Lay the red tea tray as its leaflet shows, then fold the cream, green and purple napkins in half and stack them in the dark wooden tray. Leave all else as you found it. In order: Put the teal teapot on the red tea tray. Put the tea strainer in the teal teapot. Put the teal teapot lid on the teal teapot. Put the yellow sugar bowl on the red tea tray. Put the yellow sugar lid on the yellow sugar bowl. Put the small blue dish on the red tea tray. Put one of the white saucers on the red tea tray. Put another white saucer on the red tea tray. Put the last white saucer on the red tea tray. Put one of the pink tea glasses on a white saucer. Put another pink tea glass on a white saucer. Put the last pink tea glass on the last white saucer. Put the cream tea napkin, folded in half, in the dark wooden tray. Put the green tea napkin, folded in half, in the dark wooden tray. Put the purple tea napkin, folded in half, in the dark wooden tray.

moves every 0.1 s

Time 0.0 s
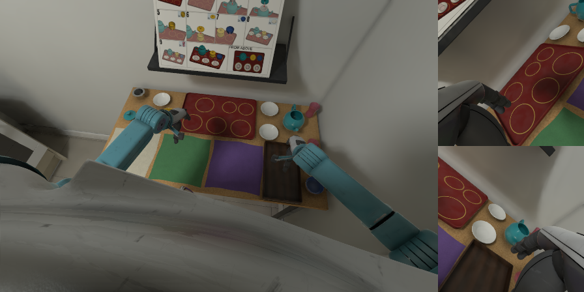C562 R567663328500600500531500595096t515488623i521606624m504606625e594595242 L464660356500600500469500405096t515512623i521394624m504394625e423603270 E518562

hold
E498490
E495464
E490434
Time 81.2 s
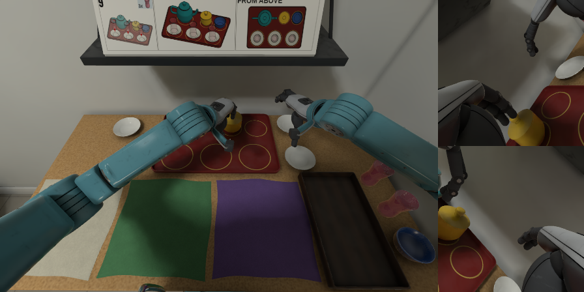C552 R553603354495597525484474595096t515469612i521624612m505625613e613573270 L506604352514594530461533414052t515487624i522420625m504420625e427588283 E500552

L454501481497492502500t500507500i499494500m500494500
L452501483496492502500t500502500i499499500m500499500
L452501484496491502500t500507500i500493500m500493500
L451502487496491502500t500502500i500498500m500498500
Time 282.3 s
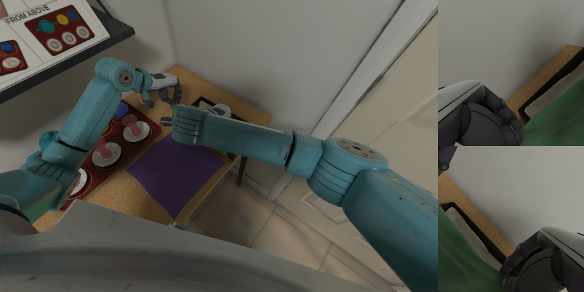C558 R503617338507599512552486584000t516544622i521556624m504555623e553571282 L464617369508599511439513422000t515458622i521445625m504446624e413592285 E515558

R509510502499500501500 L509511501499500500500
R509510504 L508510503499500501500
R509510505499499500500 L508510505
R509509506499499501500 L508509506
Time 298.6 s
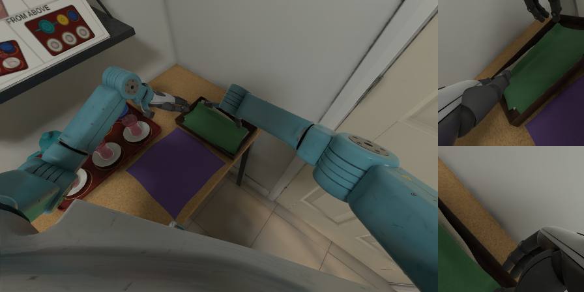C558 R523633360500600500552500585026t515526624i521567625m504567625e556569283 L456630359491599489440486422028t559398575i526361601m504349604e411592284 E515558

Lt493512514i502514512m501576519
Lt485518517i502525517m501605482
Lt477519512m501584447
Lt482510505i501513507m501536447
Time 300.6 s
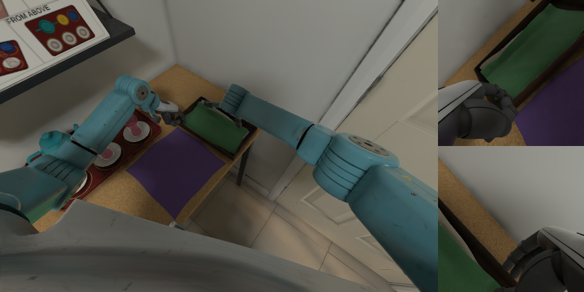C558 R523633360500600500552500585026t515526624i521567625m504567625e556569283 L456641358486597481441476423000t532422594i529390621m506460564e415593286 E515558

L500505500
L500503500
L500502500
hold
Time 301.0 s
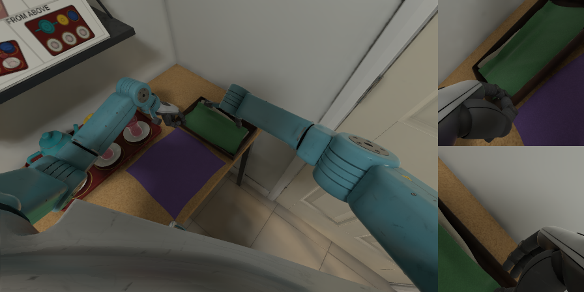C558 R523633360500600500552500585026t515526624i521567625m504567625e556569283 L456642358486597481441476423000t532422594i529390621m506460564e415593286 E515558

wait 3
L500500500
L500501500
hold
L500501500
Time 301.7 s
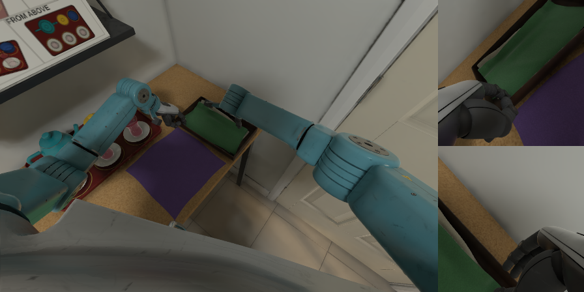C558 R523633360500600500552500585026t515526624i521567625m504567625e556569283 L456643358486597481441476423000t532422594i529390621m506460564e415593286 E515558

L500501500
L500501500
L500502499
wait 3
Li501500501
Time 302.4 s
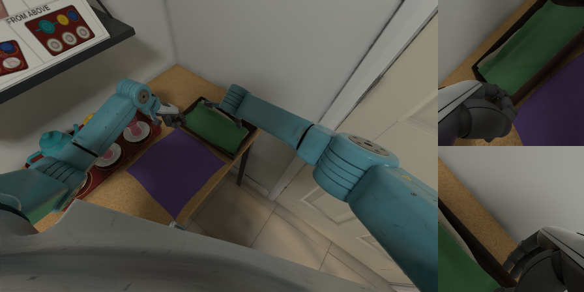C558 R523633360500600500552500585026t515526624i521567625m504567625e556569283 L456643358486597482441477423000t532422594i528390621m506460564e415593286 E515558

hold
hold
L500502501
L500502503
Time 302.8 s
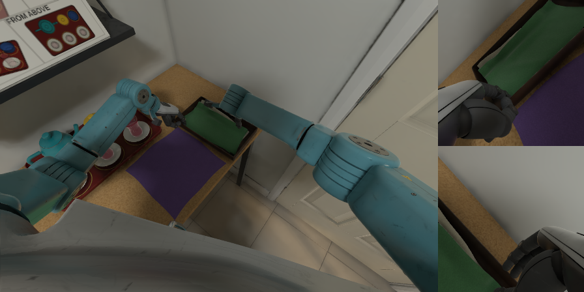C558 R523633360500600500552500585026t515526624i521567625m504567625e556569284 L456643358486597482441477423000t532422594i529390622m506460564e415593286 E515558

L500502504
L500502504i500500499
L501502504
L501502504i499499499
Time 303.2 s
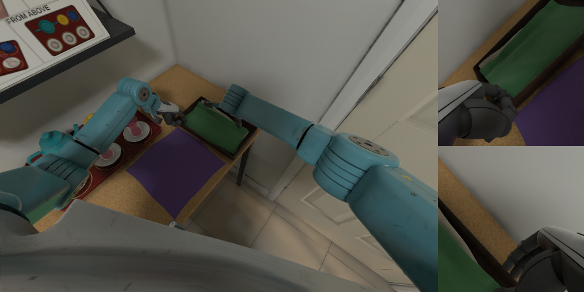C558 R523633360500600500552500585026t515526624i521567625m504567625e556569284 L456643360486597482440477423000t532422594i530391622m506460564e416593287 E515558

L500501504
L500502504
L500502505
L500502505
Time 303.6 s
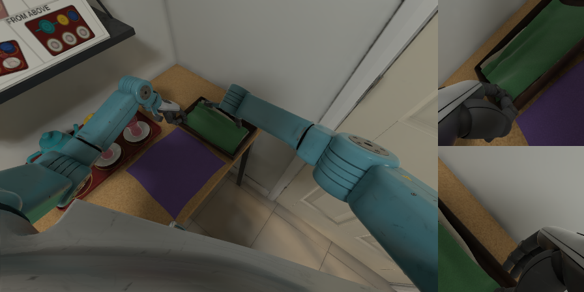C558 R523633360500600500552500585026t515526624i521567625m504567625e556569284 L456643362486597482440477423000t532422594i529390621m506460564e417592289 E515558

L500502504i499499500
L500502504
L500502504i499500500
hold
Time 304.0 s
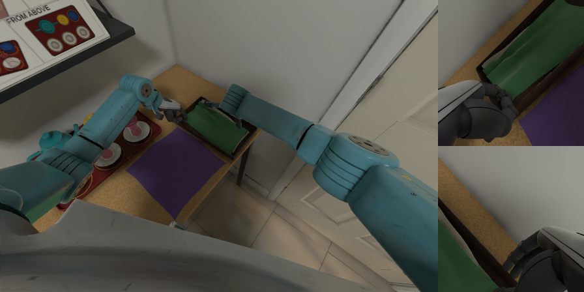C558 R523633360500600500552500585026t515526624i521567625m504567625e556569284 L456643364486597482440477423000t532422594i529389621m506460564e418592290 E515558

hold
hold
L500499500
L499497499499499502500
L500496500
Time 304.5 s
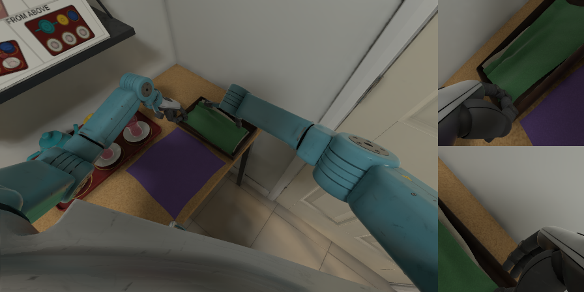C558 R523633360500600500552500585026t515526624i521567625m504567625e556569283 L456642364485597481441476423000t532422594i528390621m506460564e418592290 E515558

L502495501499500501500
L505497503
L508499505
L509500507
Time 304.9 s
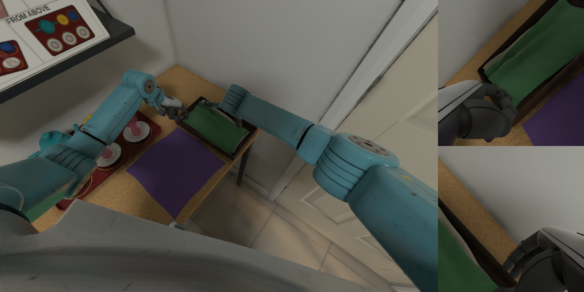C558 R523633360500600500552500585026t515526624i521567625m504567625e556569283 L458641365484597480441475423000t532422594i528390621m506460564e420591292 E515558

L509500507
L508500507
L508501507
L509500507
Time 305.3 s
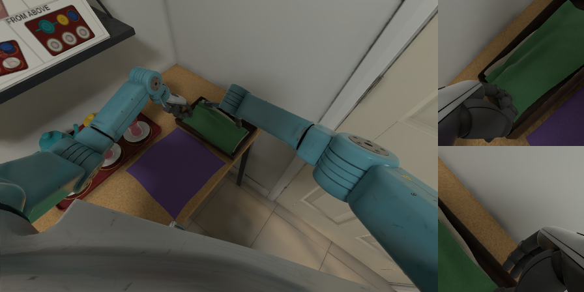C558 R523633360500600500552500585026t515526624i521567625m504567625e556569283 L462641368484597480441475423000t532422594i528390621m506460564e424590295 E515558

L509500507
L508500507
L508500507
L507500508
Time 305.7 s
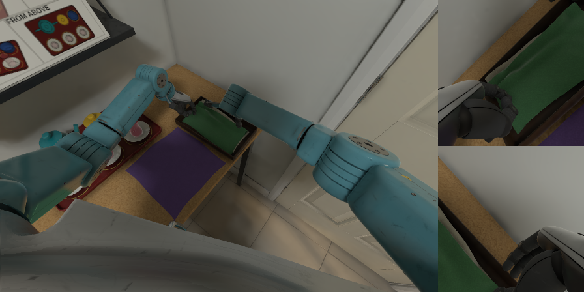C558 R523633360500600500552500585026t515526624i521567625m504567625e556569283 L465641371484597480441475423000t532422594i528390621m506460564e428589298 E515558

L508500509
L508501508
L507500508
L507500508
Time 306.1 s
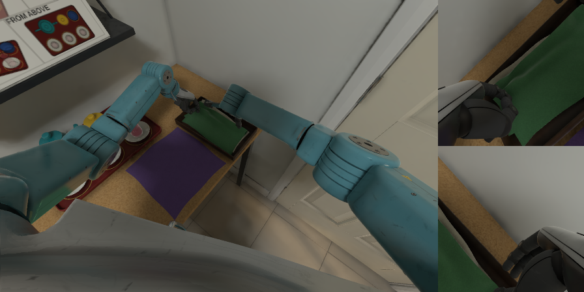C558 R523633360500600500552500585026t515526624i521567625m504567625e556569283 L469642375484597480441475423000t532422594i528390621m506460564e432587301 E515558

L507500508
L507500509
L507500508
L506497507i501500500
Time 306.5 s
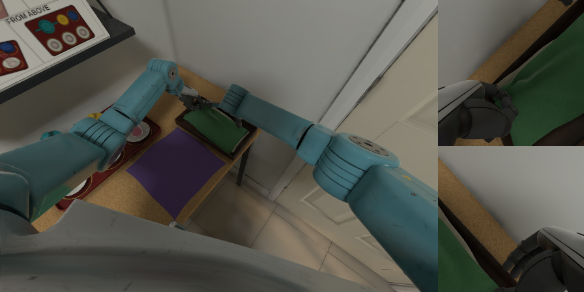C558 R523633360500600500552500585026t515526624i521567625m504567625e556569283 L472641378484597480441475423000t532422594i528390621m506460564e437584305 E515558

L505494506
L504491504
L502491501
L500490501
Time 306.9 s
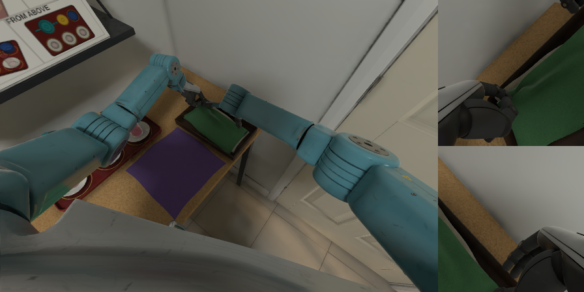C558 R523633360500600500552500585026t515526624i521567625m504567625e556569283 L474638380484597480441475423000t532422594i529390621m506460564e438582306 E515558

L500490501
L501491501
L501493501
hold
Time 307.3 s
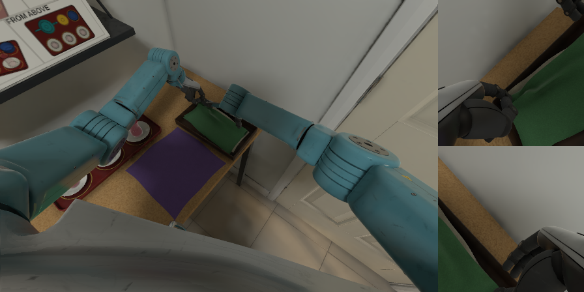C558 R523633360500600500552500585026t515526624i521567625m504567625e556569283 L474635380484597480441475423000t532422594i529390621m506460564e438582307 E515558

L500498501
hold
L500500500
hold
Lt500506508i498501501m500501504
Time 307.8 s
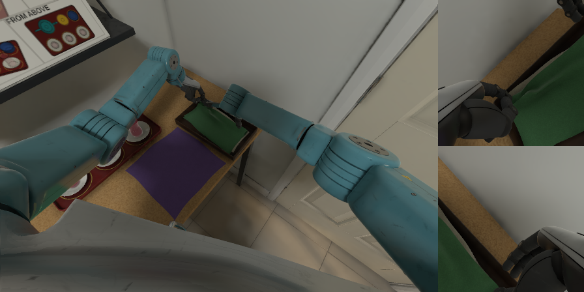C558 R523633360500600500552500585026t515526624i521567625m504567625e556569283 L474634380484597480441475423000t532422595i529390621m506460564e438581307 E515558

Lt498527524i496502502m500500524
Lt490564532i494503503m499474553
Lt486574521i494504502m498441554
Lt486561505m499443534
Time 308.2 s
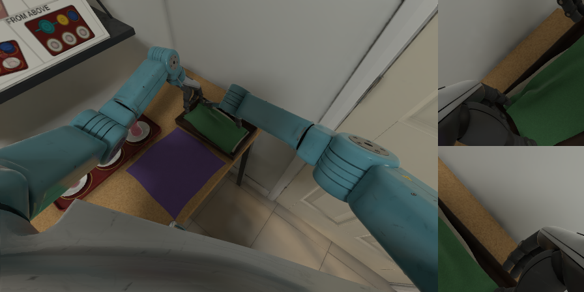C558 R523633360500600500552500585026t515526624i521567625m504567625e556569283 L474634380484597480441475423046t525476627i523393623m505438617e438581307 E515558

Lt491536496m500463509
Lm500481500
Lt498507498
hold
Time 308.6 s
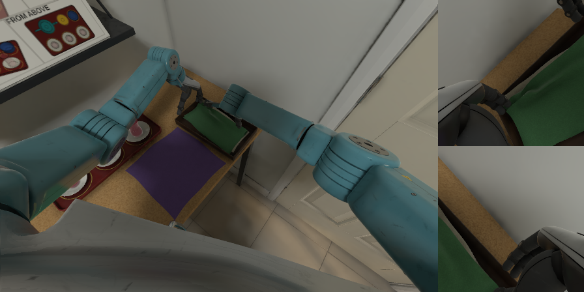C558 R523633360500600500552500585026t515526624i521567625m504567625e556569283 L474634380484597480441475423096t516512623i521394624m504395626e438581307 E515558

B496502500
Lm500499500 B484507500
B470513500
B458518500
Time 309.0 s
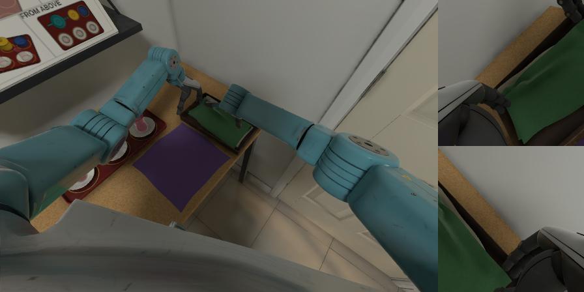C558 R523634360500600500552501585026t515526624i521567625m504567625e557569285 L474634380484597480441475423096t515512623i521394624m504394626e439581309 E515558

B452520500
B453520500
B460517500
B471513500
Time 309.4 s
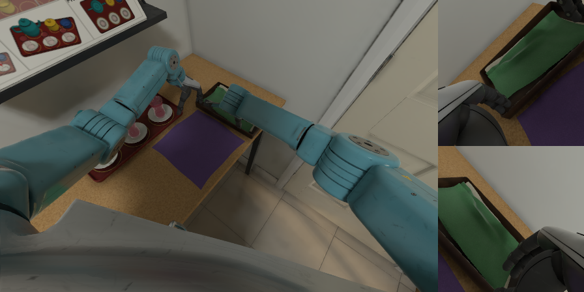C558 R523633360500600500552500585026t515526624i521567625m504567625e558569285 L474634381485597481441475423096t515512623i521394624m504394626e439581309 E515558

B485507500
hold
hold
hold
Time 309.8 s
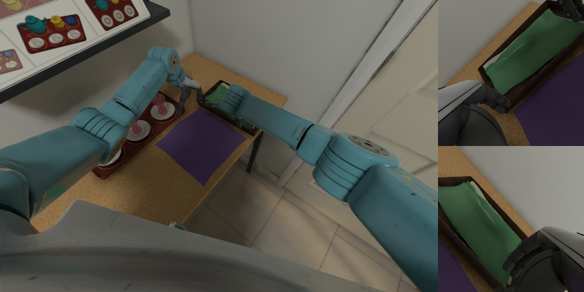C558 R523634360500600500552500585026t515526624i521567625m504567625e555569283 L474634380484597480441475423096t515512623i521394624m504394626e437581306 E515558

hold
hold
hold
hold
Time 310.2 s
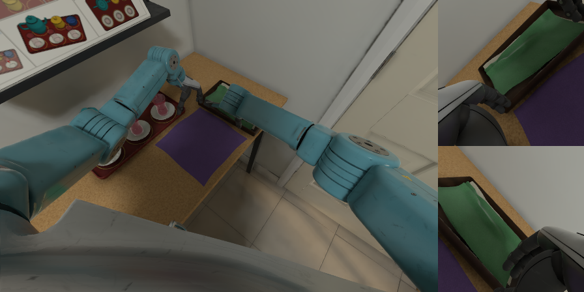C558 R523633360500600500552500585026t515526624i521567625m504567625e556569283 L474634380484597480441475423096t515512623i521394624m504394626e438581307 E515558

hold
hold
hold
hold
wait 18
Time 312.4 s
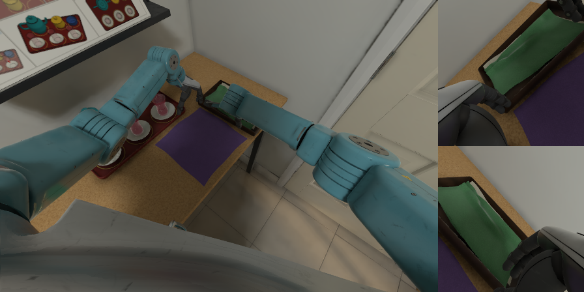C558 R523633360500600500552500585026t515526624i521567625m504567625e556569283 L474634380484597480441475423096t515512623i521394624m504394626e438581307 E515558

R496501495t500499500i500501500m500501500 L497501496502500499500t500497501i500503501m500503500
R491502489t500497500i500503500m500503500e503499501 L495503492503501497500t500492502i500508502
R488503484500501500500t500495500i500505500m500505500e503500500 L492504489504501496500i500507501m500504499
R486503481t500497500i500502500m500502500e501504498 L492503488505501496500t500493501i500507501m500507500
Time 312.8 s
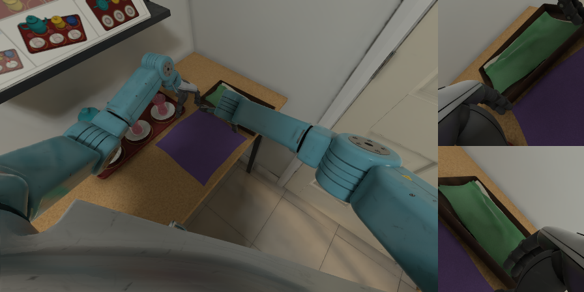C558 R519634355500600500553500585033t515523624i521571625m504571625e557570283 L472635377488598486439481423090t516505625i521402625m504398625e433586303 E515558

R484505478500501500500t500494500i500506500m500506500e499507496 L491505486505501496500t500495500i500505500m500511500
R482505477500501500500t500498500i500502500m500502500e497508496 L490506485505501496500t500494500i500507500m500507501
R481505477t501493500i500507500m500507500 L490506486505501496500t499490500i500509500m500509500
R481505476499501500500t501498500i500502500m500502500 L492507487505501496500t499490500i500504500m500505500
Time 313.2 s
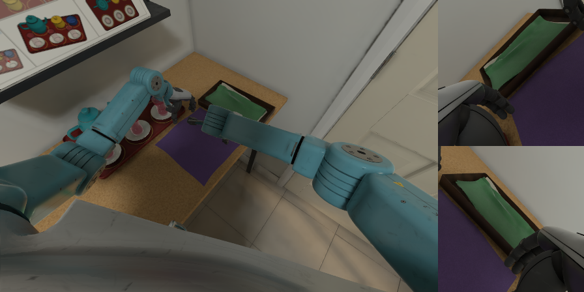C558 R511636345500600500554500584043t515518624i521576625m504576625e556573281 L468638371494600494438491422071t515496625i521411626m504409626e424591294 E515558

R483505478t500493500i500506500m500507500 L493509490504500496500t500497500i500504500m500505500
R485507481500501500500t500498500i500501500m500502500 L495510492503500497500t500498500i500504500m500505500
R488509485t500494500i500506500m500505500 L496510494502501498500t500498500m500505500
R490512488i500504500 L497510495502501499500i500503500m500504500
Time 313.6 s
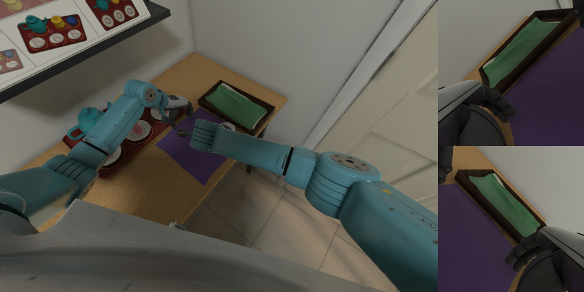C558 R505640337500600500555500583052t515513624i521581625m504581625e553576279 L466642368498600498437497423062t515492625i521415626m504415626e420594287 E515558

R493513491m500503500 L498509496501500499500t500498500i500502500
R496512494 L498508497501500499500t500500499i500501500
R497510496 L499507498501500499500t500494500i500505500m500503500
R497508497 L499505498501500499500t500498500i500501500m500501500
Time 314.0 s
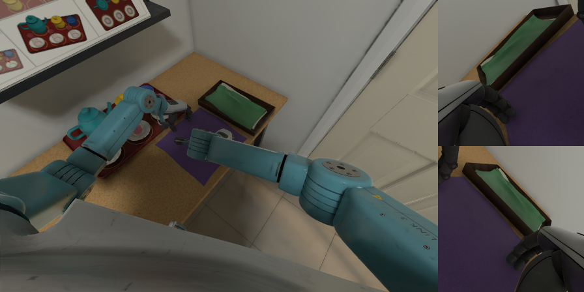C558 R503644335500600500555500583056t515511624i521583625m504583625e551579277 L465645367499600500437499423058t515490624i521417626m504417626e419596285 E515558

R499505498 L499503498t500494500i500504500m500502500
Lt500501500i500498500m500499500
hold
hold
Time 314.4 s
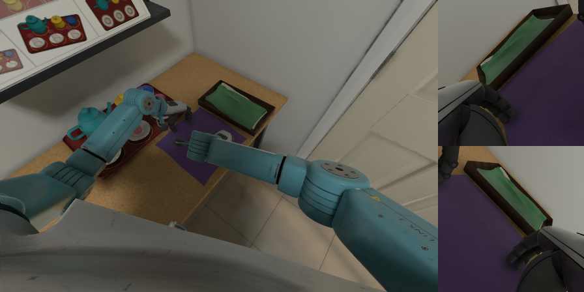C558 R503645334500600500555500583057t515511624i521583625m504583625e550579276 L465645367500600500437500423057t515489625i521417626m504417626e419596284 E515558

hold
hold
R500500501
hold
R500500501
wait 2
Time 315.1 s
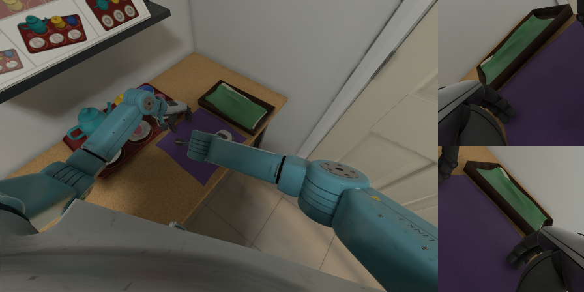C558 R503645335500600500555500583057t515511624i521583625m504583625e550579276 L465645367500600500437500423057t515489625i521417626m504417626e419596284 E515558

hold
R500501500 L500502500
R500503500 L500503500
R500504499 L501504500
R500504500 L501504500
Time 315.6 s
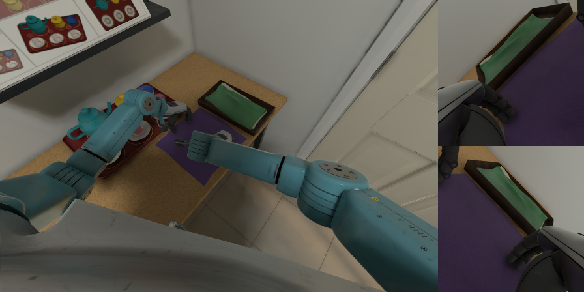C558 R503646335500600500555500583057t515511624i521583625m504583625e550580276 L465646367500600500437500423057t515489625i521417626m504417625e419596284 E515558

R500504500 L500504500
R500504500
L500504500
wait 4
Rt500502500i500498500m501498500 Lt500497500i500502500m500501500
R500503500t500507500i500496500 Lt501493500i500504500m500502500
Rt501514499i500492500m500496500 Lt501486498i500508499m500504499
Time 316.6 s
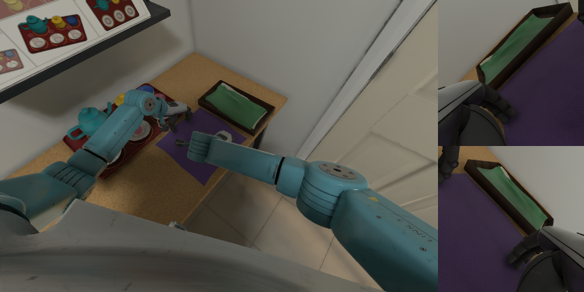C558 R503647335500600500555500583056t515511624i521582625m504582625e549580276 L465647367500600501437501423056t515489625i521418626m504418625e419596284 E515558

Rt501520498i500488499m500494500 Lt501480497i500512498m500506499
Rt501519497i500489498m500493499 Lt501481497i500512498m500507499
Rt501514497i500489498m500492499 L499504499t501487498i500511499m500507500
Rt500504500i500494500 Lt500497500i500507500m500506500
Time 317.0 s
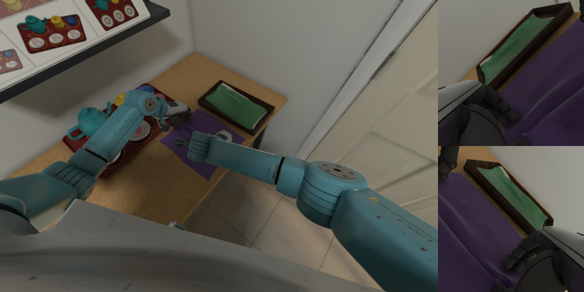C558 R503647335500600501555500583028t516531622i521569624m504578624e549580276 L465647367500600501437501423028t516469622i521428624m504425624e420596284 E515558

R499503498t500498501i500499501m500494500 L498504498t500502501i500504500
Rt499496502 Lt499504501i500502500m500503500
R499504499t499496501m500496500 L499505498t499504501
Li500502500m500501501
Rt500495501i500503501m500498501 Lt500504502i500500501m500500501
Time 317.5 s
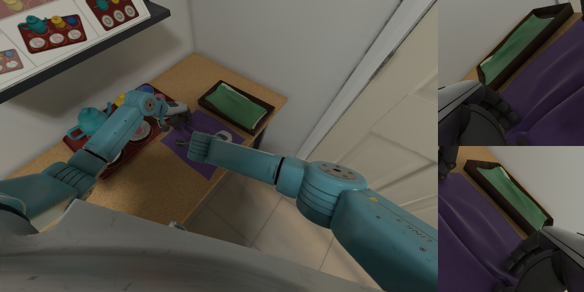C558 R503647335500600501555499583026t516530623i521567624m504574624e549580276 L465647367501600501437501423027t515472623i521429625m504429624e420596284 E515558

Rt500492501i500506501m500500501 Lt500507502i500498501m500497501
R499504498t500489502i500507501m500501501 Lt500509501i500496500m500495500
Rt499490501i500507500 Lt500510501i500495500m500495500
R500504499t499490501i500506500m500501500 Lt500512501i500495501
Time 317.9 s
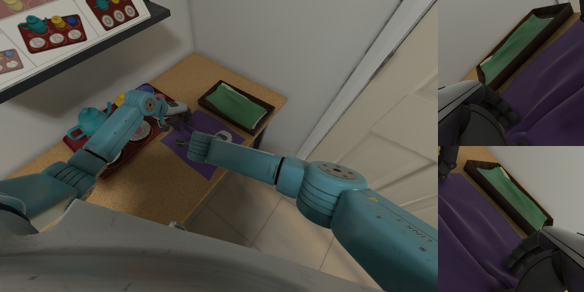C558 R503647335500600501555499583034t515525624i521574625m504574625e549580276 L465647367500600501437501423032t515474623i521428625m504426625e420596284 E515558

Rt499489501i500505500 Lt500512501i500495501m500497501
Rt499489501i500501501 Lt500513501i500495501
R499503499t500495501i500498501m500499501 Lt500505501i500498501m500501501
Rt500501500i500499500m500500501 L499505499t500497500i500501500m500500501
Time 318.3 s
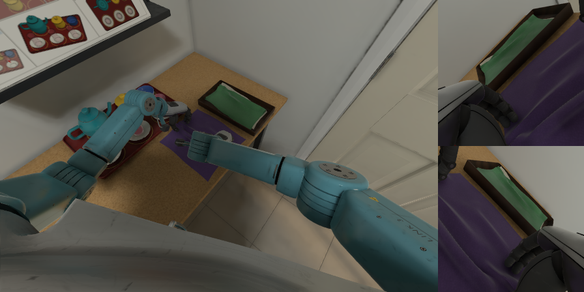C558 R503646335500600501555500583040t515519624i521575626m504574625e549580276 L465647367500600501437501423039t515481624i521428625m504425625e420596284 E515558

R499504499t501511499i500495499m500497500 Lt500490499i500505499m500502500
Rt501518497i500491498m500495499 Lt501484497i500509498m500504499
R500504499t502519496i500490498m500494498 L499505499t501483497i500510498m500505499
Rt501514496i500492498m500492498 Lt501486497i500508499m500507499
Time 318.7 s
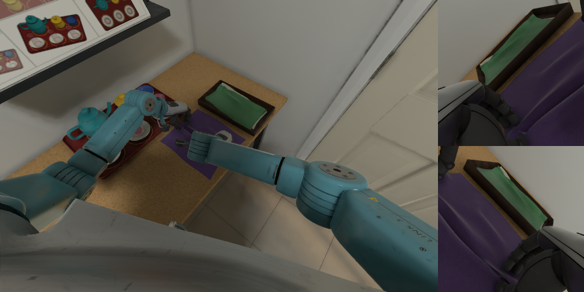C558 R503647335500600501555499584017t516537621i521566624m504573624e549580276 L465647367500600501437501423018t516465622i521437624m504427624e420596284 E515558

Rt500507498i500495499 Li500505499m500507499
Rt500500501i500499500m500495500 Lt500499500i500502500
Rt499496502i500502501 Lt499503501m500504500
Rt499494502i500503501m500498501 Lt499506502i500498501
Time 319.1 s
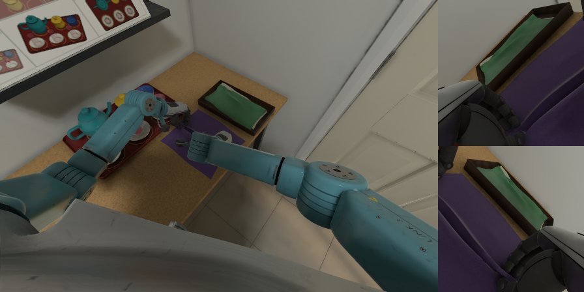C558 R503647335500600501555499584014t516538622i521564624m504569624e549580276 L465647367500600501437501423012t516463621i521440623m504431624e420596284 E515558

Rt499494502i500503501 Lt499506502i500497501
Li500497501m500501501
Rt500496501i500502501 Lt500503501
Rt500499500i500500501m500498500 Lt500501501i500500501m500502501
Rt501503499i500497500m500496500 Lt500496499i500503499m500504499
Rt501509498i500494499m500494499 Lt501491497i500507498m500505499
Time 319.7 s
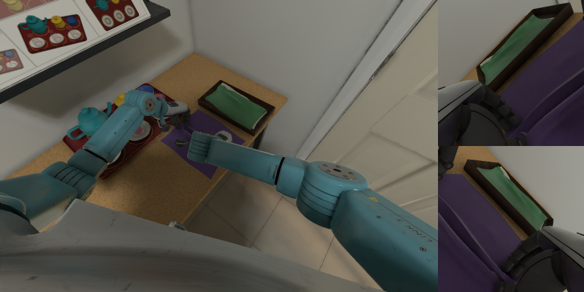C558 R503647335500600501555499584019t515534623i521566625m504569625e549580276 L465647367501600501437501423017t515467623i521437625m504432625e420596284 E515558

Rt501509498 Lt501491497m500506499
Ri500494498m500495499
Rt500504499i500494499m500496500
Rt500503499i500494499 Lt500498500i500502500
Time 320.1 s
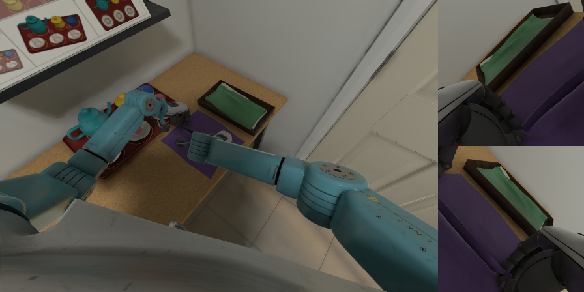C558 R503647335500600501555499583006t516542621i521562624m504564624e549580276 L465647367500600501437501423004t516458620i521443623m504435624e420596284 E515558

Lm500503500
Rt500504499i500495499m500496499 Lt500498500m500504500
Lt500497499i500503499
Lm500505499
Rt500504499i500496499m500496499 Lt500496499i500504499
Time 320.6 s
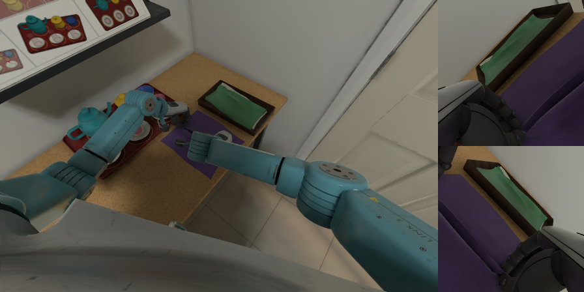C558 R503647335500600501555499583002t517544621i521559624m504562624e549580276 L465647367500600501437501423002t516458621i521443623m504437624e420596284 E515558

hold
L498504499
Ri500495499m500498500 Lt500496499i499505499m500502500
Ri500494498
R499501499t499504499m500498500 L498502499
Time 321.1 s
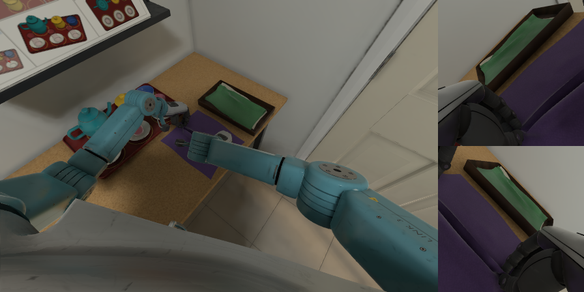C558 R503647335500600501555499583000t517545621i521560624m504559624e549580276 L465647367501600501437501423001t516458621i521443624m504440624e420596284 E515558

R499499499 L498500499t500495498i500506498
R500497500500500499500 L498498499500500500500m500502499
R500494500i499495499 L499495499
R500491500t500505498i499495499m500499500 L500491500
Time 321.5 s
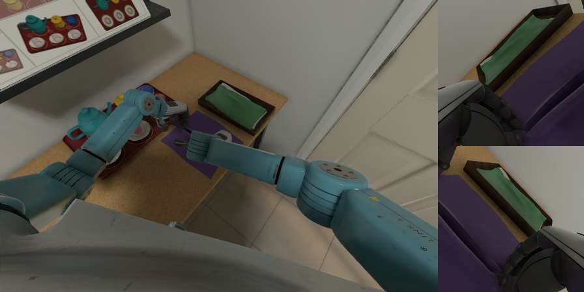C558 R503646335501600501555499583000t516545621i521558624m504557624e550579276 L465646367500600500437501423000t516458621i521444624m504441624e419596284 E515558

R500490500501500500500 L500490500501500500500m500501500
R500490500t500506498i500494498m500498500 L499489500501500499500
R500489499501500499500 L499489500
R500489499 L500489500501500499500t500494498
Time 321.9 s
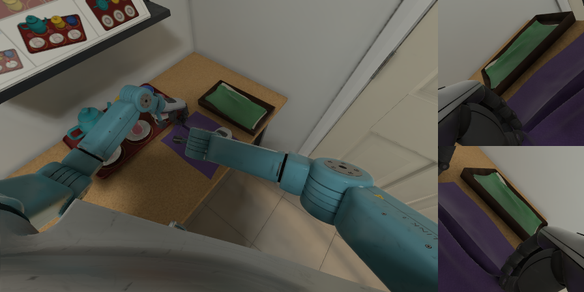C558 R503641335501600502555498583000t516544622i521558624m504557624e551579277 L465641367501600502437502423000t516458621i521444624m504441624e417596284 E515558

R500489500501500499500 L500489500
R500489500t500507498 L499489499
R500490500 L499490500
R500491500500499499500m501498499 L500491500501500499500
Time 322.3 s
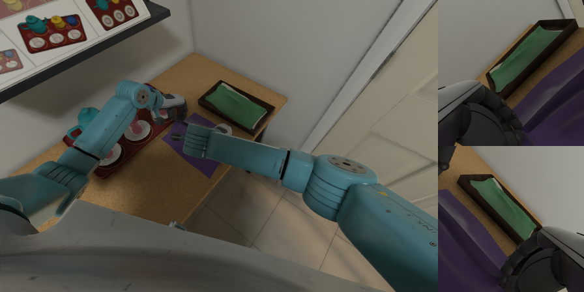C558 R503636335502600503555496584000t516545622i521558624m504556624e552577278 L465636367502600502437503423000t516458622i521444624m504441624e416595284 E515558

R500493500501499499500i499493498 L500492500
R500496500
hold
Rt501507497m500498499
hold
